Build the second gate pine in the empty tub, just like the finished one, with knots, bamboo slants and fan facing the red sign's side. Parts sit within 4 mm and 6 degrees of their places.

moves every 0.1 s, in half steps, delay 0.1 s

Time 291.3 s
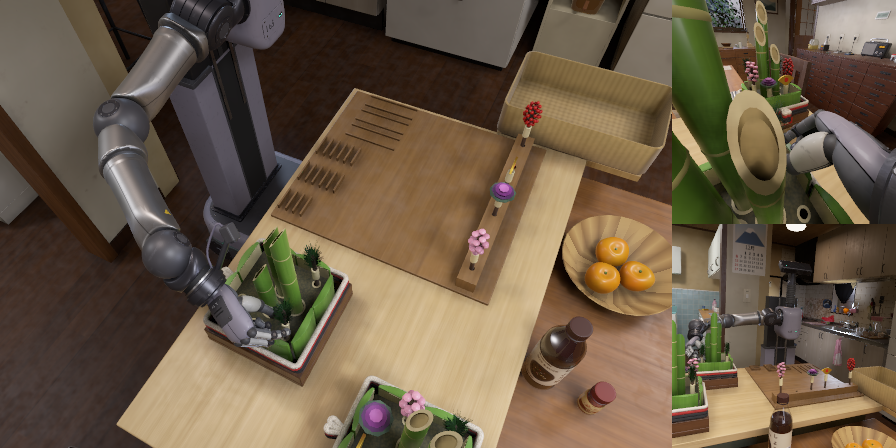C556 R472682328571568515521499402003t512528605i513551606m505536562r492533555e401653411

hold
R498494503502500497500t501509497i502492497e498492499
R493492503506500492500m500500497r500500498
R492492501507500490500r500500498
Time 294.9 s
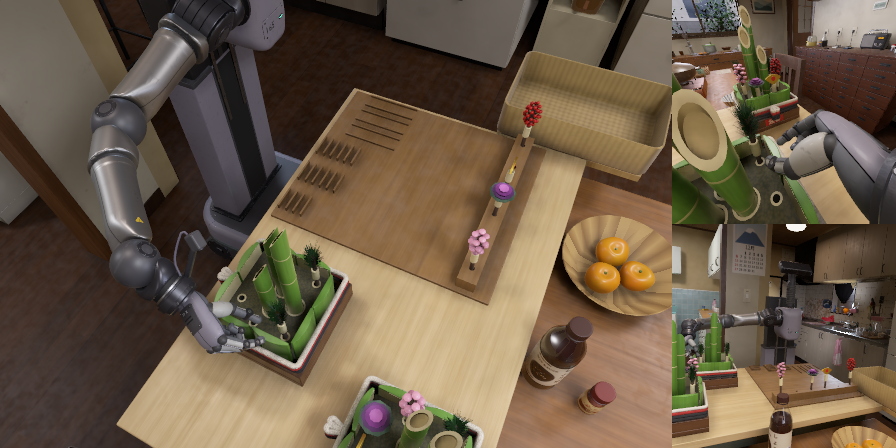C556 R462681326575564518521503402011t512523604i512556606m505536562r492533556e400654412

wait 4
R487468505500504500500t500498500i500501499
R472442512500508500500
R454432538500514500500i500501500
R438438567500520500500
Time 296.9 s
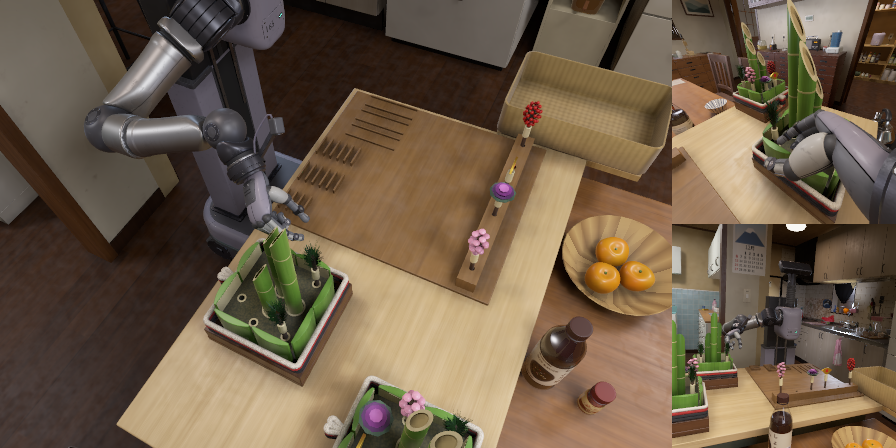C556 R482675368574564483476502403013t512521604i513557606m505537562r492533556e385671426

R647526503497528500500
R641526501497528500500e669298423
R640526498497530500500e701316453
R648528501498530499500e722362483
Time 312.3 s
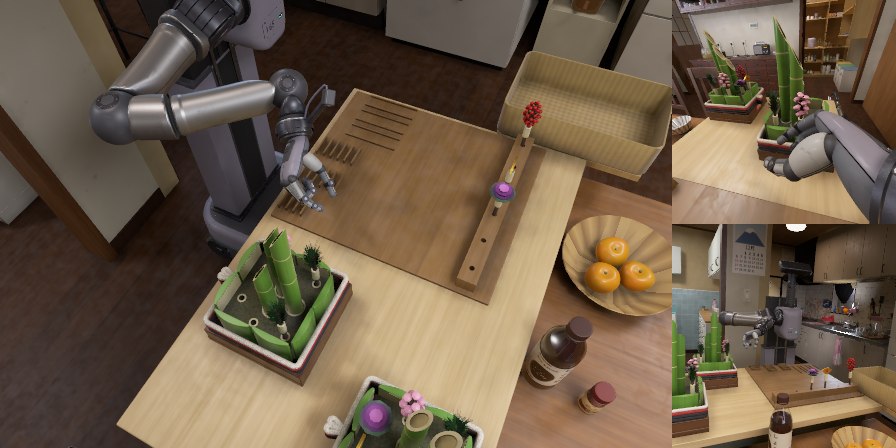C556 R491673382564563455441501419013t513521604i513557605m505537562r491533555e402649411

R642518566499474502500
R644518567500474500500
R645520568500472500500
R646520571502472501500
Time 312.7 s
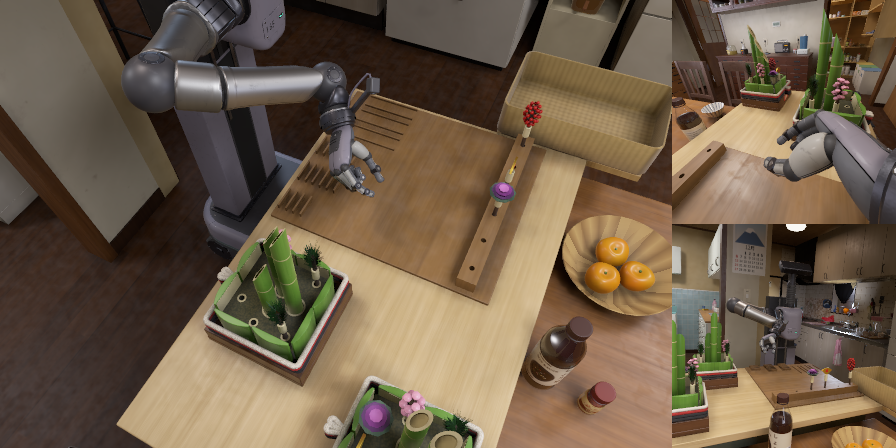C556 R513676392568563463452500412013t513521604i513557605m505537562r491533555e424628407

R645520572502472501500
R642518575502472501500
R640518579500472500500
R636518581500474500500
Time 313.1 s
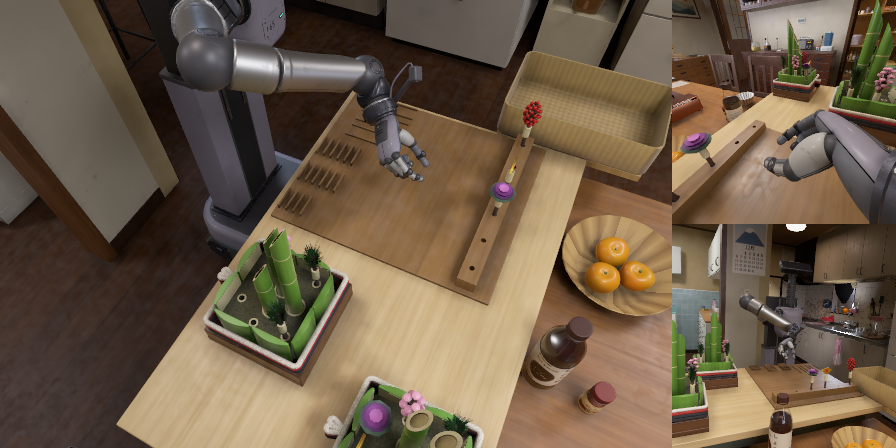C556 R535680402572564473465501406013t513521604i513557605m505537562r491533555e447622411

R634520584500474500500
R632520587500474500500e607524553
R628520592500472500500
R624522594499472502500
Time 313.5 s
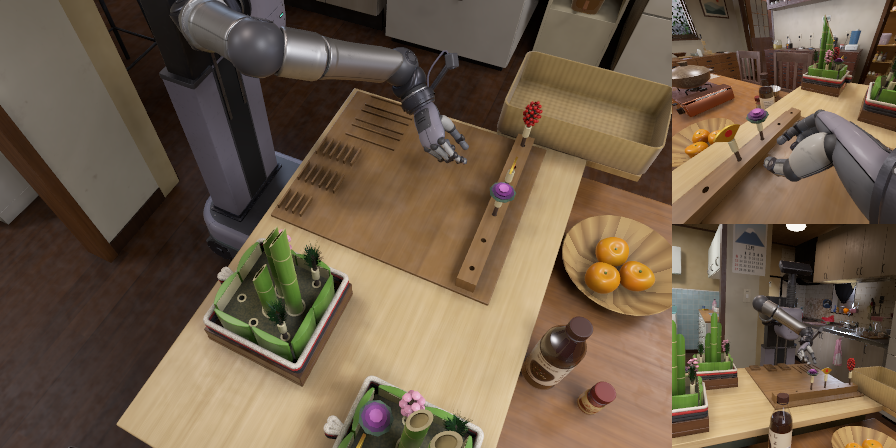C556 R556683415575564483478500402013t513521604i513557605m505537562r491533555e465623419

R619520595500474500500
R611518593500476500500
R593516580500482500500
R572512565500486500500
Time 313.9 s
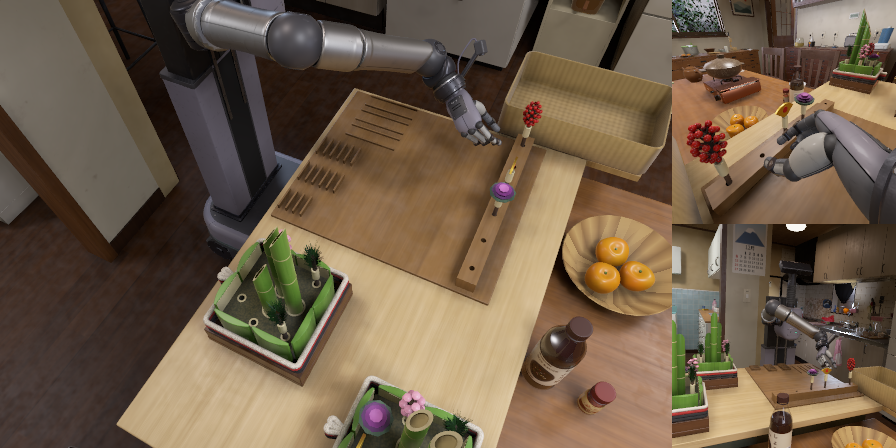C556 R575686429576564494491500400013t513521604i513557605m505537562r491533555e479628428

R545506541
hold
hold
R501498506
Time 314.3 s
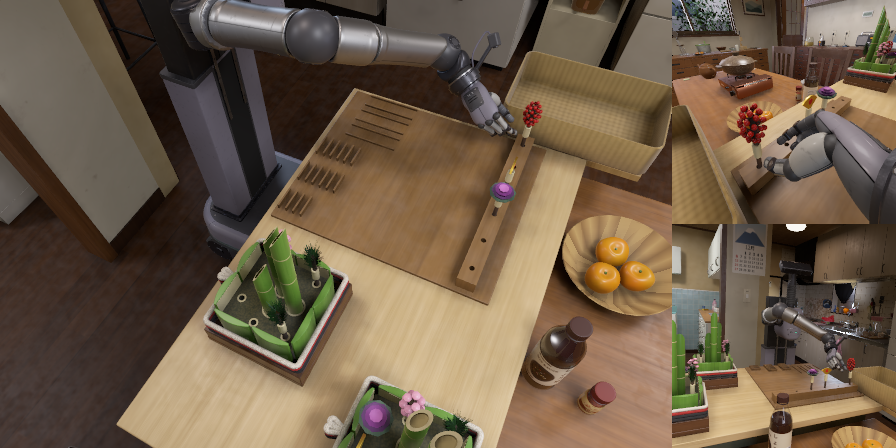C556 R582688435576565497496500400013t513521604i513557605m505537562r491533555e486631435

hold
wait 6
R497498500
hold
hold
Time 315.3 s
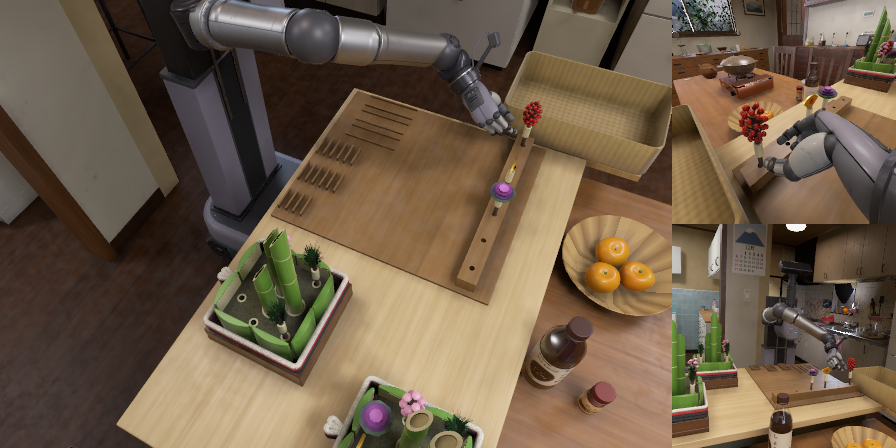C556 R582688436576564497496500400013t513521604i513557605m505537562r491533555e486631435

R497498500
hold
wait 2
R514506500498500496500
R529514496497500493500
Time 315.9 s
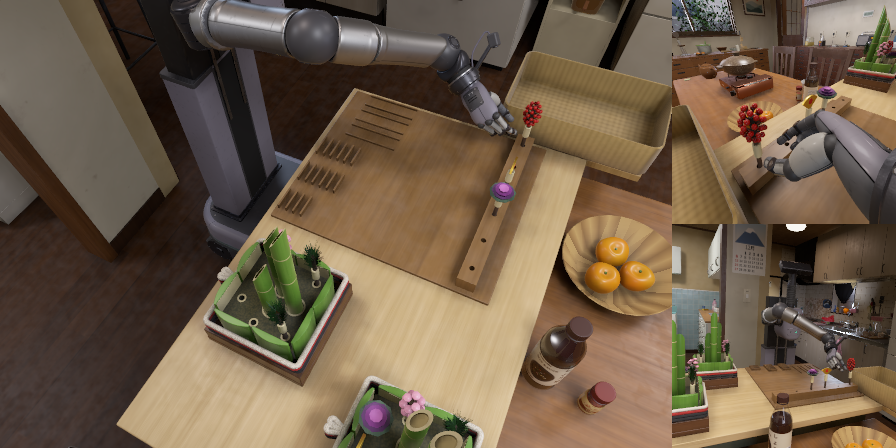C556 R582688435576564497496500400013t513521604i513557605m505537562r491533555e486631435

R542516495497500490500
R544510497498502489500
R532504500
R519500501
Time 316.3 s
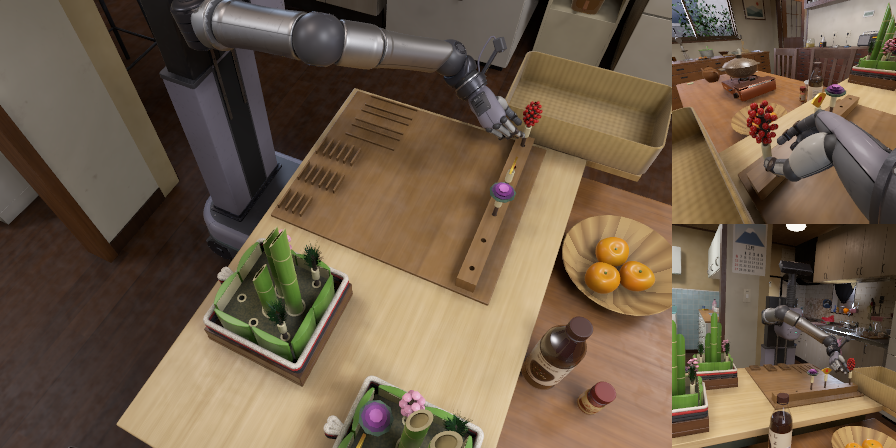C556 R587690435579561496496499400013t513521604i513557605m505537562r491533555e489635438

hold
R502498501
hold
Rt500504500i500496500
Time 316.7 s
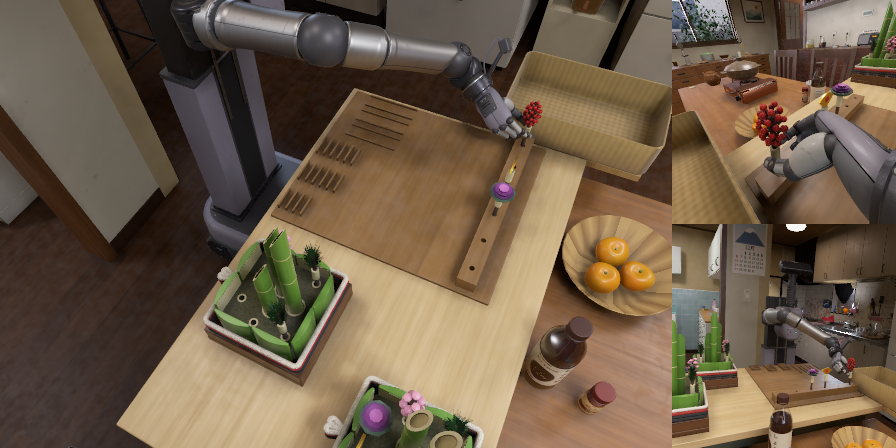C556 R590690434580560496495499400013t513521604i513557605m505537562r491533555e490636440

Rt500505500
Ri500495500
Rt500504500i500495500
Rt500503500i500495500
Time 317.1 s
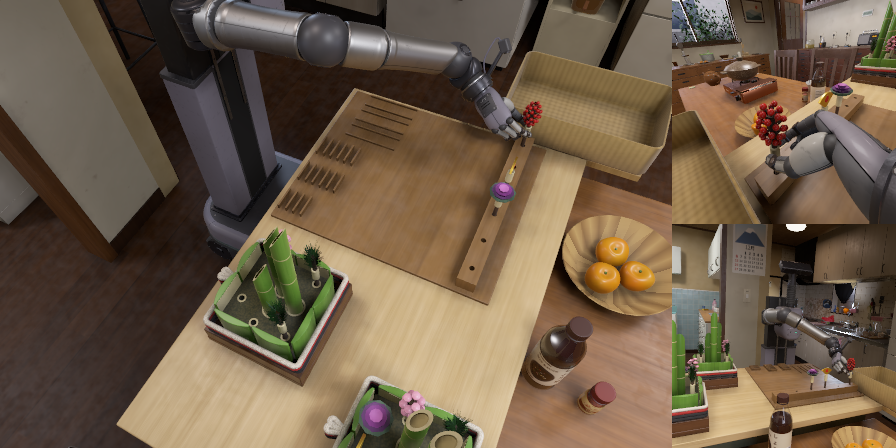C556 R590690435580560496495499400006t513526604i513553605m505537562r491533555e490636440

Rt500503500i501495500
Rt500499500i500498500
Rt500504499i501495498m500500499
Rt500509498i501492497m500500497r501500497
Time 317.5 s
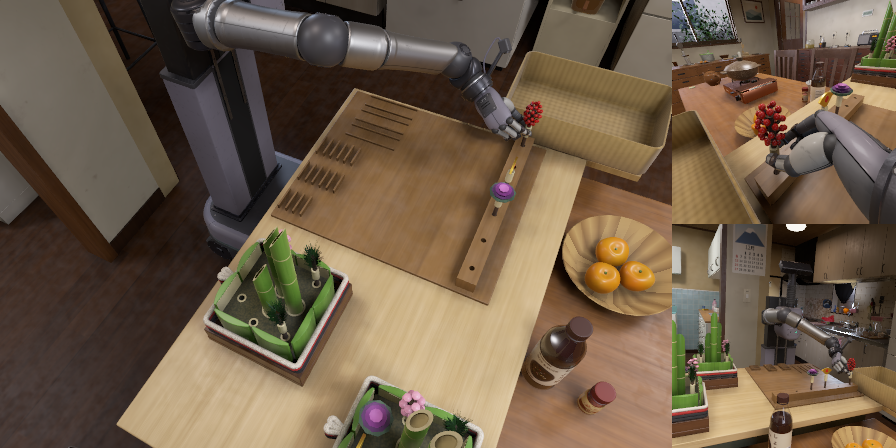C556 R590690435580560496495499400004t513526605i513549606m505537562r491533555e490636440

Rt501509497
Rt501510497i501493498m500500497
Rm500500497r500500498
R499492502t501508498r500500498
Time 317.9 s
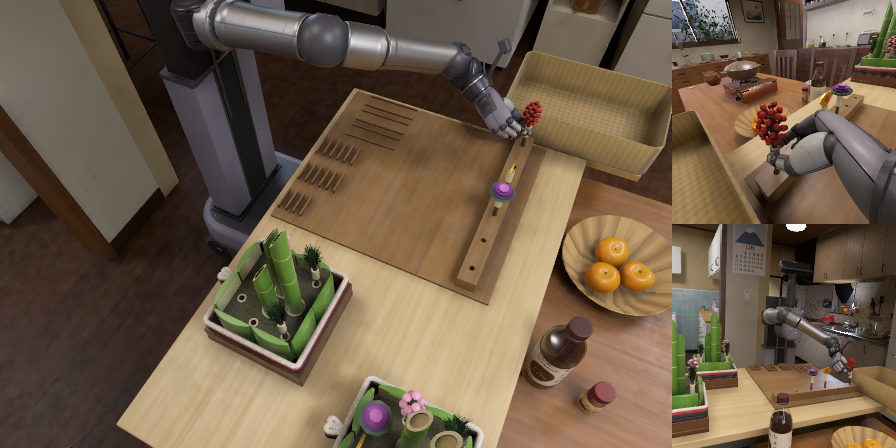C556 R590690435580560496495499400002t513528604i513549605m505537559r492533552e490636440

R499468502i502492497m500500497r500500498
R494440501
R477416491i501492497m500500498r500500498
R452410478m500500498r500500498
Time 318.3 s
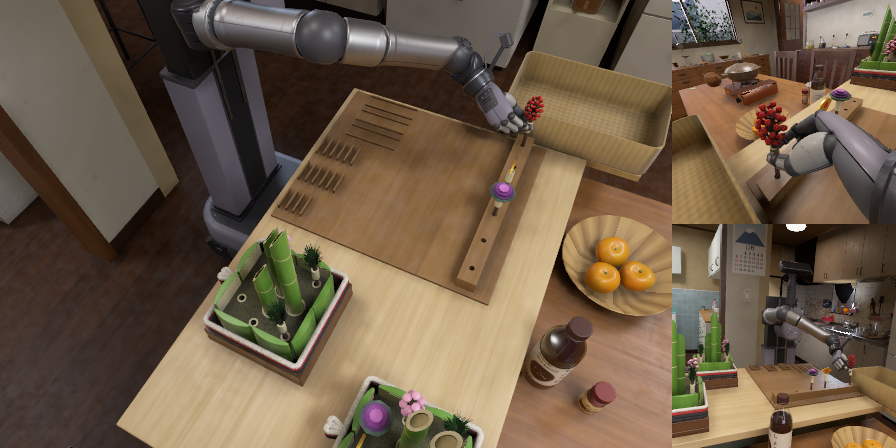C556 R589685434580560496495499400002t513528604i514548605m505537556r492533550e489635439

R417426459
R388448444499500502500m500500498r500501499e404444413
R369466435
R360474431
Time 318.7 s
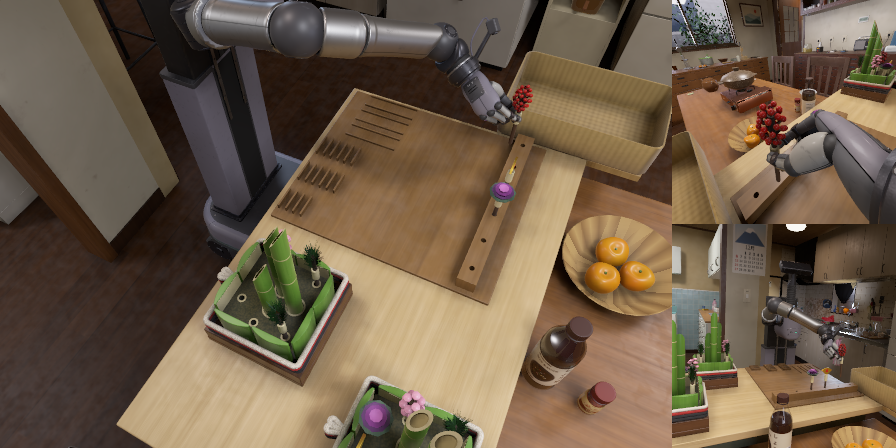C556 R577675428580560495495499400002t513528604i513548605m505537554r492534548e480625431

R358476430i501493498m500501499r499501499
R357480429500500503500
R356480431
R357480432
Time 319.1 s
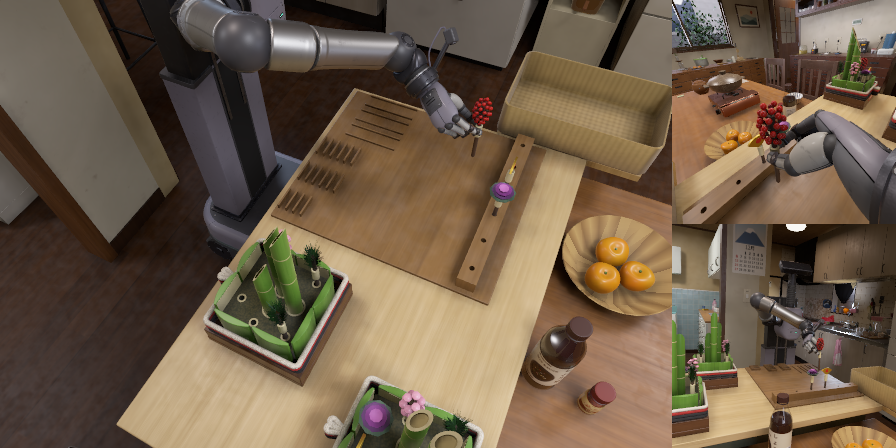C556 R556671417580560495495499400002t513529604i513548605m505538553r491535547e461620418

R357480432e331528448
R357480432500500503500e326552459
R358480430
R358480430
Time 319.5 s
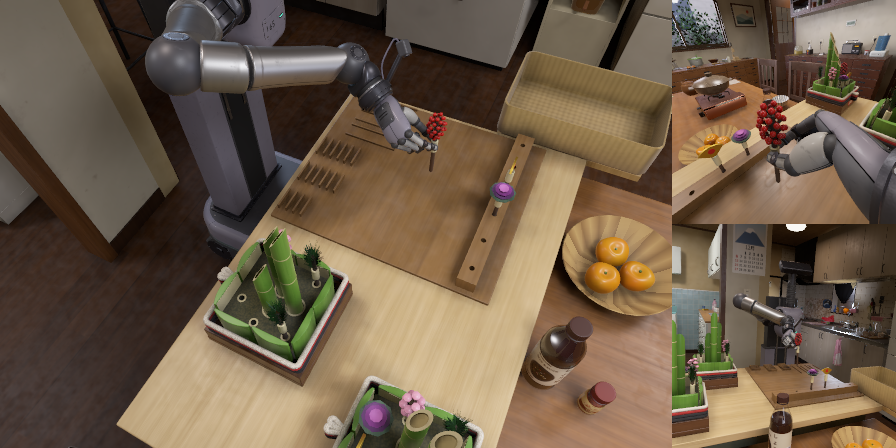C556 R534668406579561496495499400002t513529604i513548605m505538553r491535547e435622409

R360480431
R361482434
R362482435502500501500
R362482432
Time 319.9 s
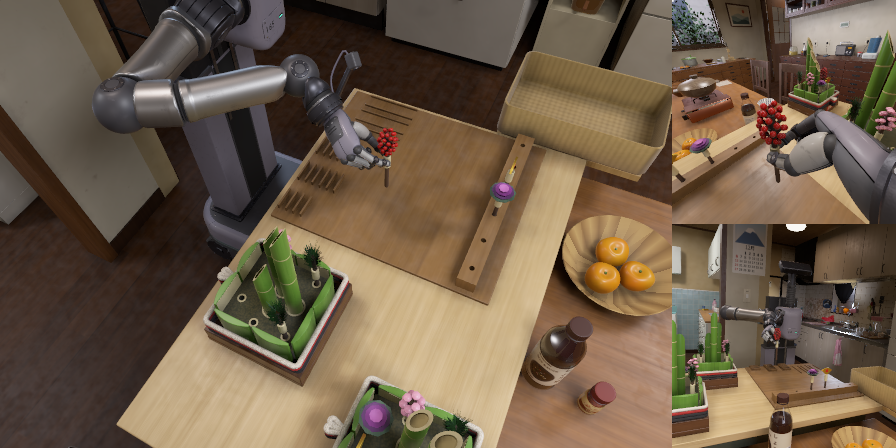C556 R512665395579562496495499400002t513529604i513548605m505538553r491535547e407640408

R360484431500500503500
R358484430
R357484429
R358482427
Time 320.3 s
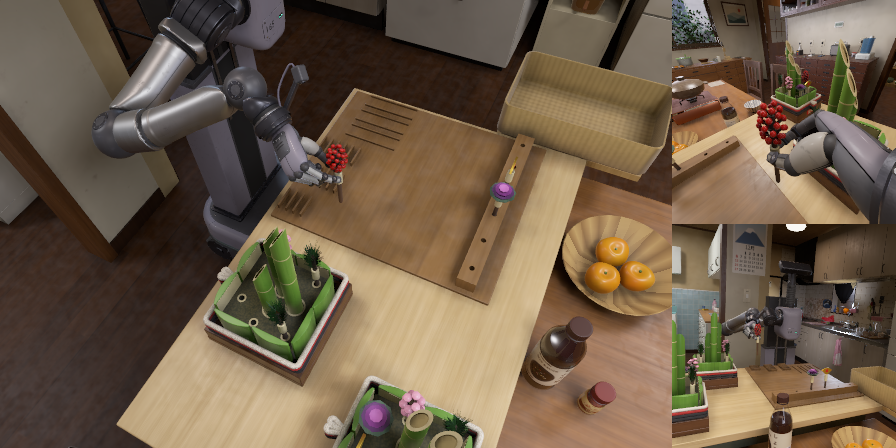C556 R491662384578562496495500400002t513529604i513548605m505538553r491535547e392668420

R360482424499500502500
R363482421
R369484411499500502500
R379488401
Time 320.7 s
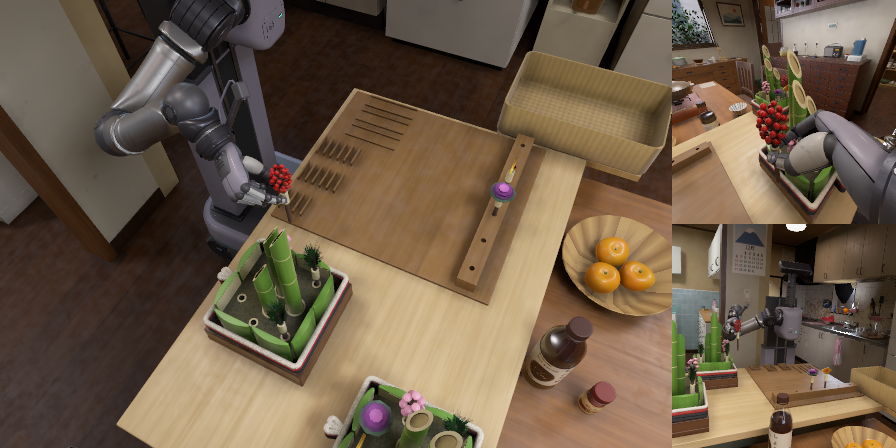C556 R469659372578562496495500400002t513529604i513548605m505538553r491535547e386678430

R394490387500500503500
R408494374
R423496366
R442498364499500502500
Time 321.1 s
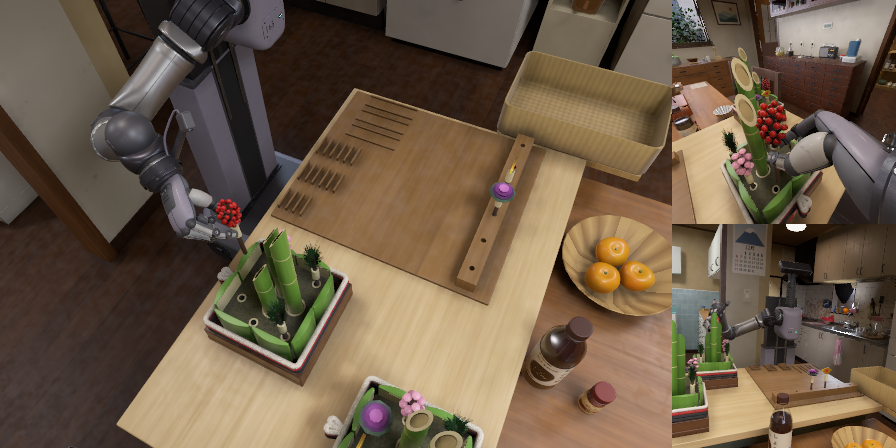C556 R453658355577563497496500400002t513529604i513548605m505538553r491535547e385677431

R485502382
R527510409498502503500
R555530443
R562548470
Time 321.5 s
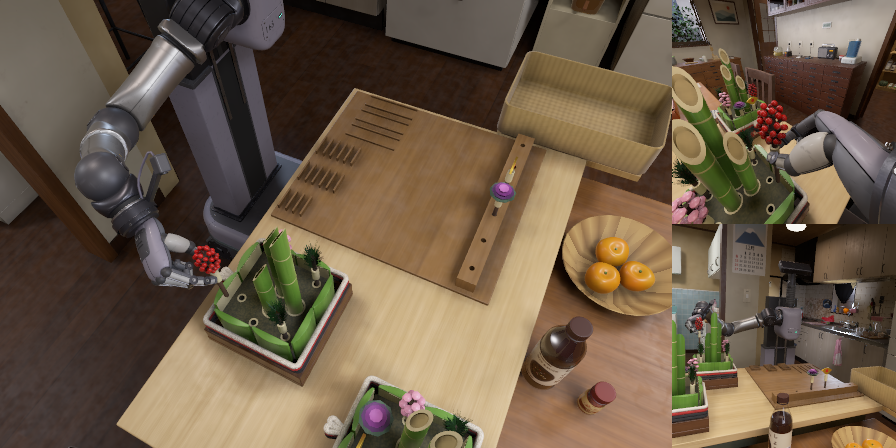C556 R450659337577564497496500400002t513529604i513548605m505538553r491535547e388669423

R547564489e508510499
R527566497
R512552501
hold
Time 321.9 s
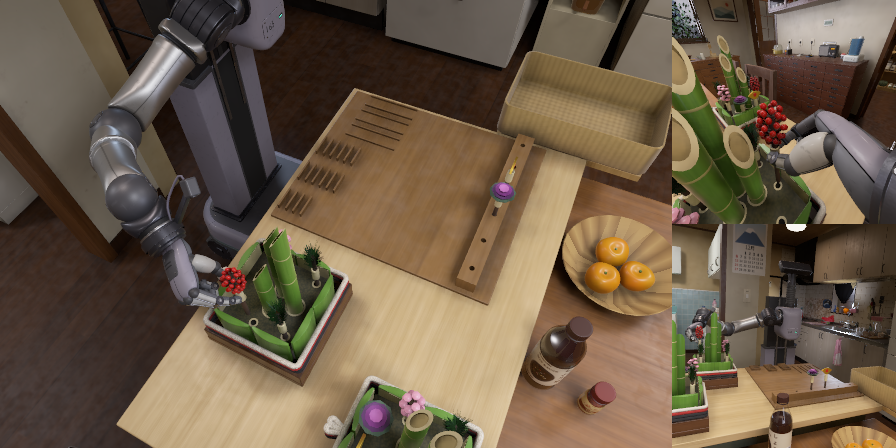C556 R456668334577564496495500400002t513529604i513548605m505538553r491535547e390668421

hold
hold
hold
hold
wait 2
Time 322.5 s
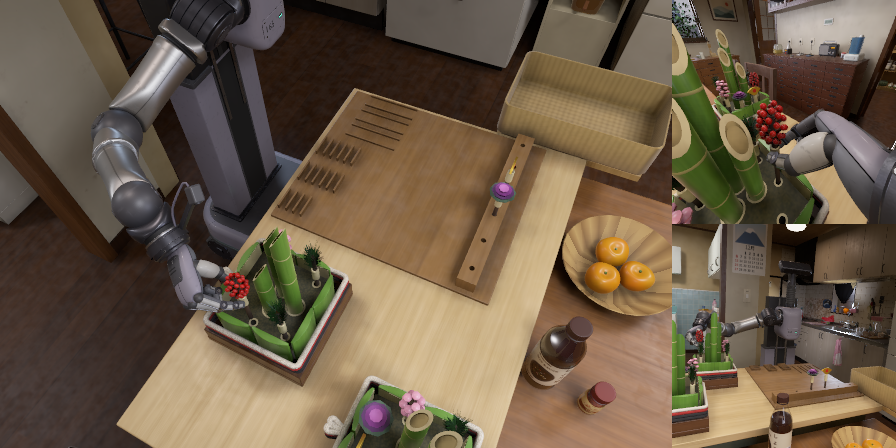C556 R457671335577564496495500400002t513529604i513548605m505538553r491535547e390670422

hold
hold
hold
R503498502
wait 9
R503502500498500499500
R503504500497500498500
R501504498
R501504498
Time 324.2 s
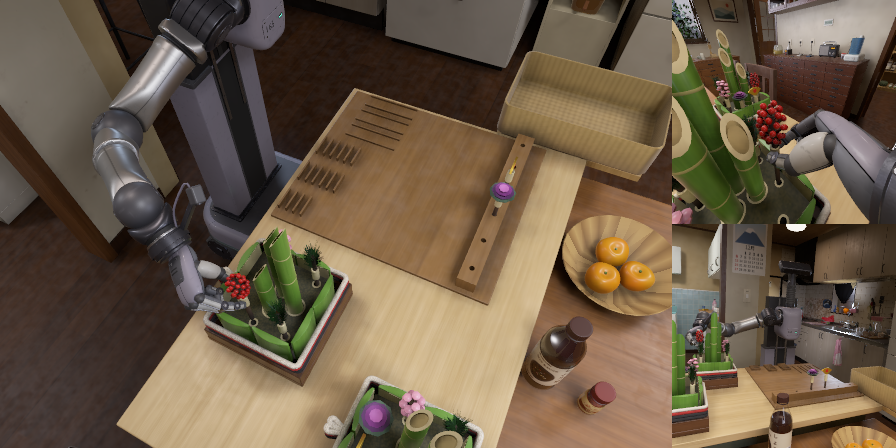C556 R457671334577564496495499400002t513529604i513548605m505538553r491535547e390670422

R502506501
R502508501
R502512501
R502512501
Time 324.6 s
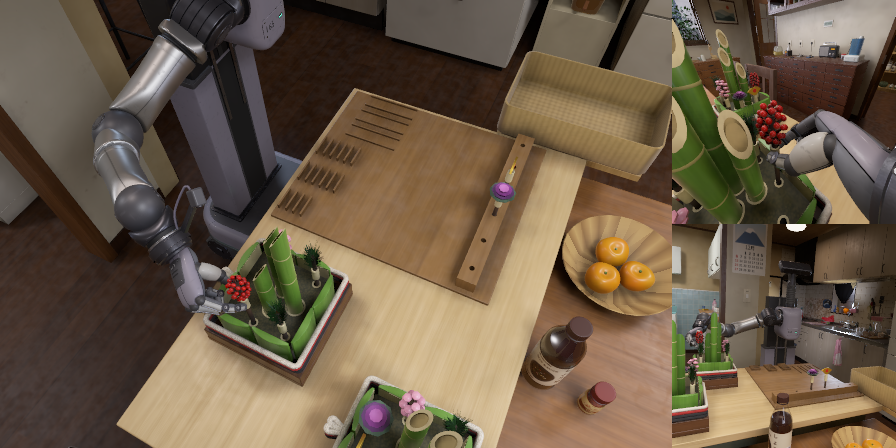C556 R457673334577563495495498400002t513529604i513548605m505538553r491535547e390671422

R502514501
R500512503
R500512503
R500512503
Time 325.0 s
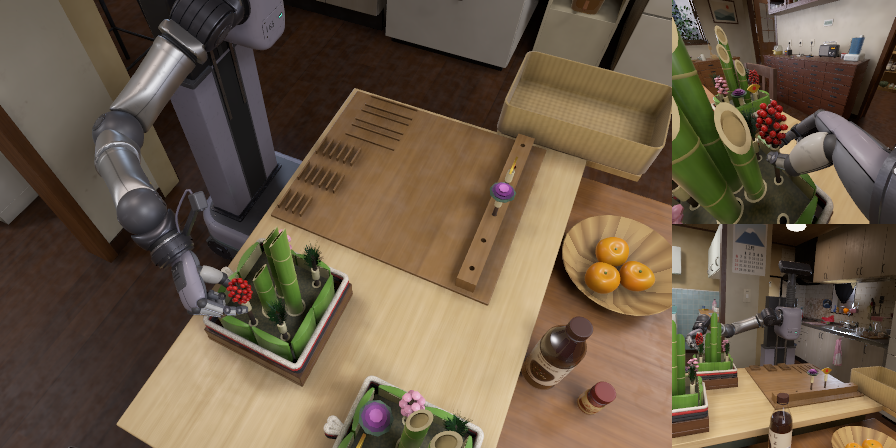C556 R457675334577563495495498400002t513529604i513548605m505538553r491535547e390671423

R500514503502500501500
R502514501
R502514501
R502512501502500501500
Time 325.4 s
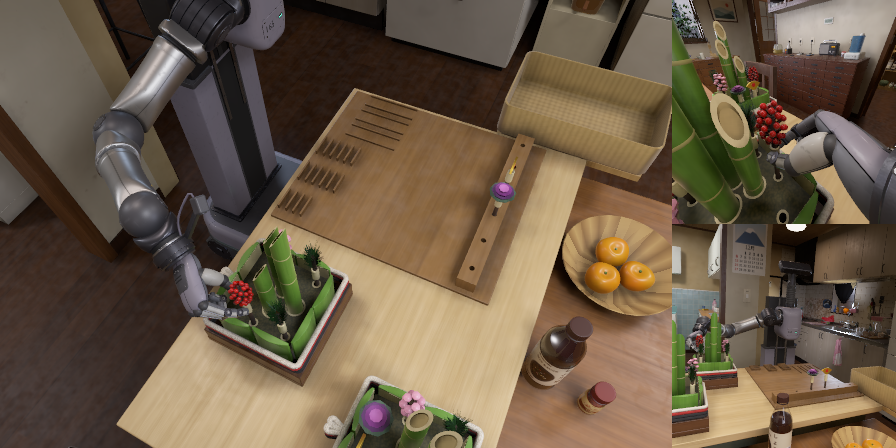C556 R457677334577564496495499400002t513529604i513548605m505538553r491535547e390672423

R500512503
R500512503502500501500
R500514503
R502514501
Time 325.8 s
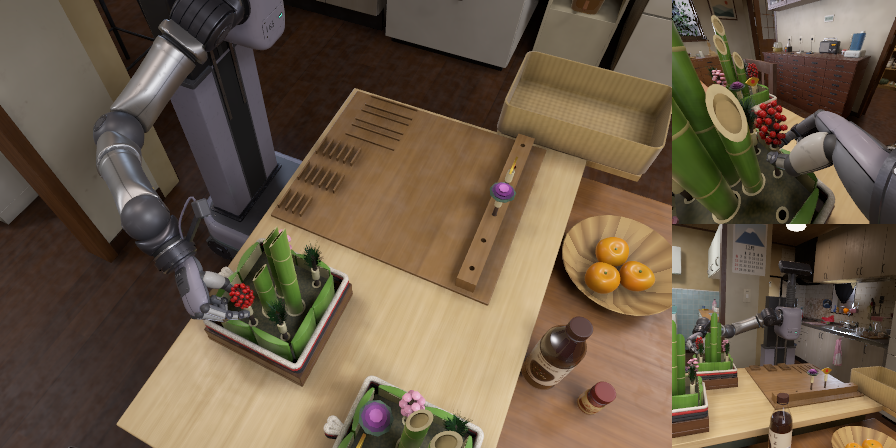C556 R457679334577564496495500400002t513529604i513548605m505538553r491535547e390672423

R502514501
R502512501
hold
R500504503
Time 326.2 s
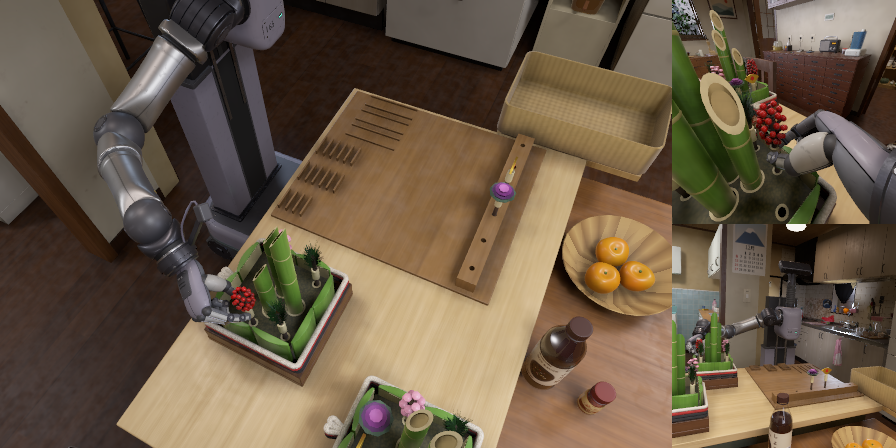C556 R457681334577564496495500400002t513529604i513548605m505538553r491535547e390673424

hold
hold
hold
Rt502506498i501494498r500501500
Rt500502499i500498499
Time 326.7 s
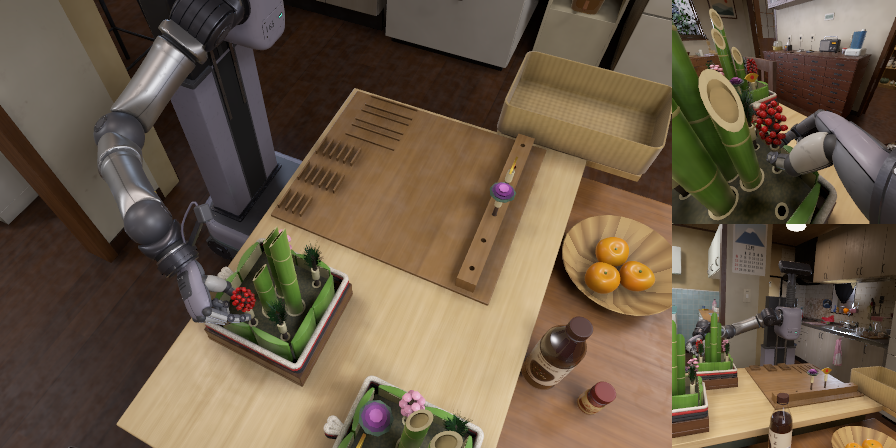C556 R457682334577564496495500400002t513529604i513548605m505538553r491535547e390673424

Rt500499500i500501500r500499500
Rt500498500i500502500r500499500
Rt500497500i500503500
Rt500496500i499504500
Rt500496500i499505500m500500503r500499503
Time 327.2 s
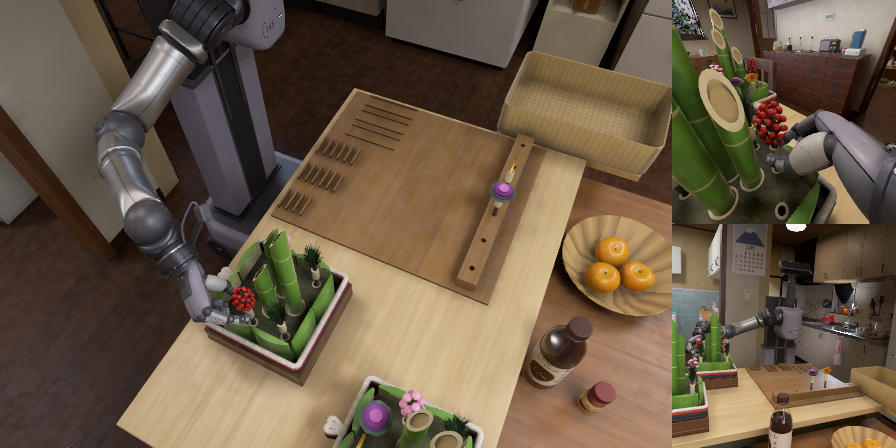C556 R457682334577564496495500400005t513526604i513550605m505538553r491535547e390673424

Rt500498500m500499506r500499505
Rm500497505r501499506
Ri500501500m500499505r501500505
Rm500501503
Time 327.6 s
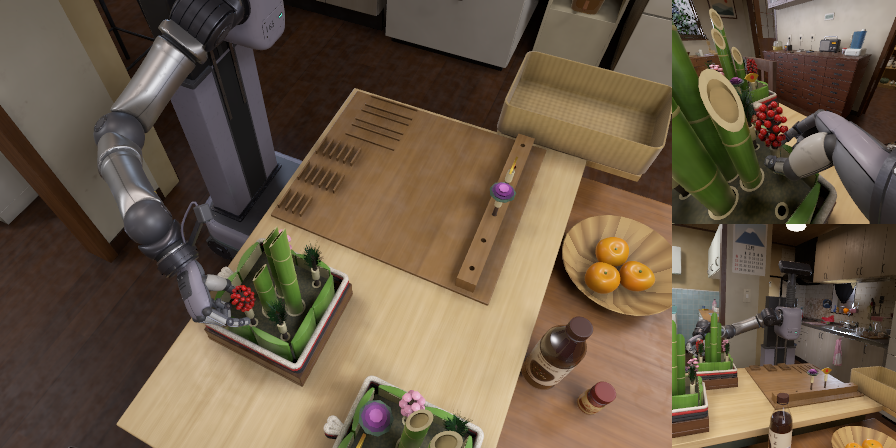C556 R457682334577564496495500400010t513523604i512555605m505537558r491534552e390673424

R489498502m500501503r500500502
R476498503
R459496503
R449492503m500500501
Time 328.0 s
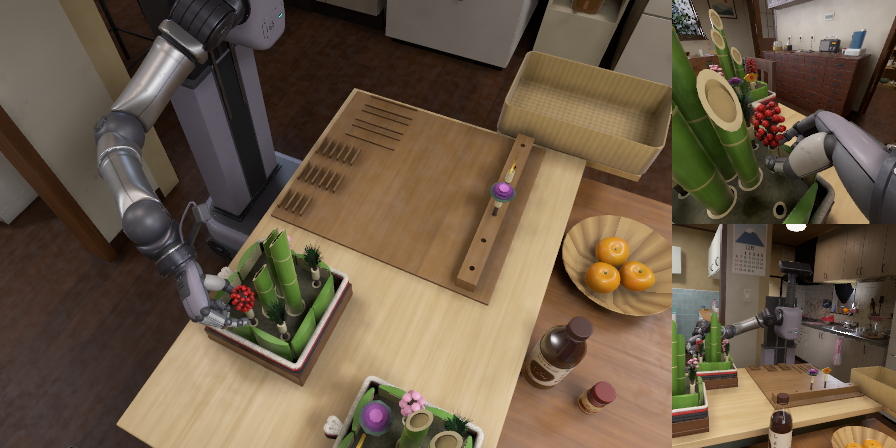C556 R456682334577564496495500400011t513523604i513556605m505537561r492534555e389673424

R458490505
hold
hold
hold
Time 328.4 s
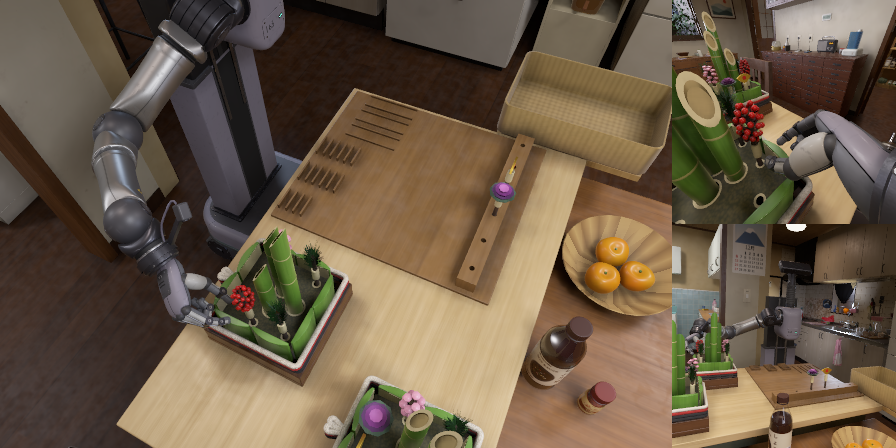C556 R449681335577564496495500400011t513523604i513556605m505537562r492534555e388675426

hold
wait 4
R490468508501504498500t500499500i500501500
R479442519501508498500
R485428553501514496500i500501500
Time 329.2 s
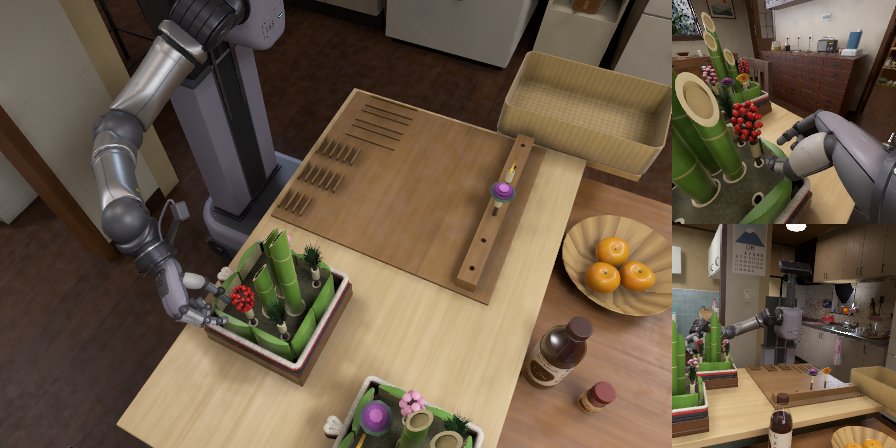C556 R448680335577564496495500400011t513523604i513556605m505537562r492534555e387675427

R500438590500518493500t500499500e473534549
R522458623499522492500e471552570
R536476640498526489500e474560579
R551490646498526489500e480556577
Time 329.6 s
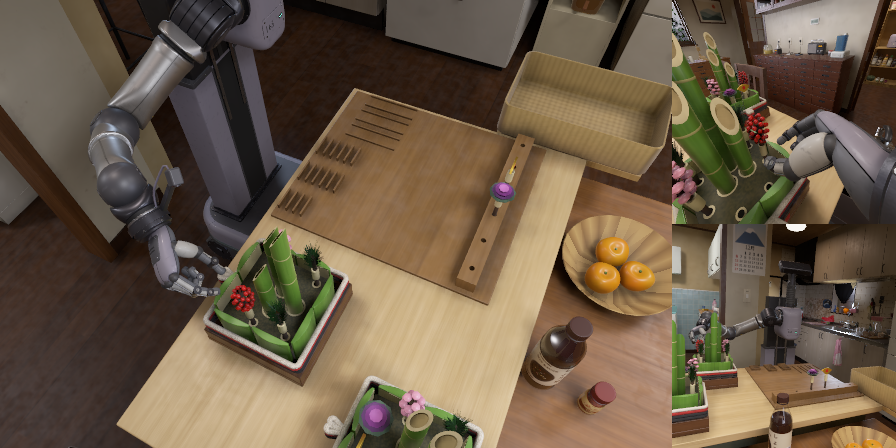C556 R447671345578562490487501401012t513522604i513557605m505537562r492534555e384678432

R565500644498526489500e480538564
R589508628497526490500e489516534
R611514607497526490500
R630518579498526489500
